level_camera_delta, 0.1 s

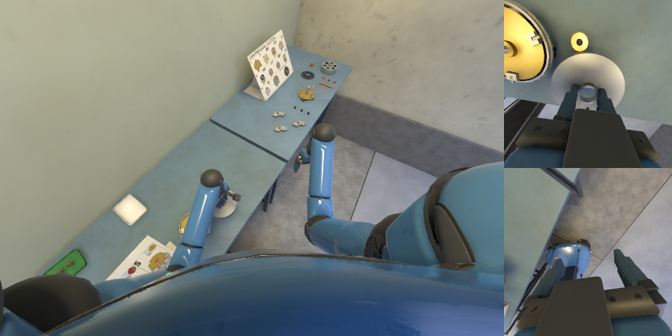R 246 716 424, 0 100 0, 99 0 17, 94. L -139 799 294, 0 100 1, 53 -1 85, 38. Base. Camera 895, 0 86 51, 100 0 0

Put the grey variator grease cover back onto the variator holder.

R500500499500500500500 L466464471499489500489 B500500500
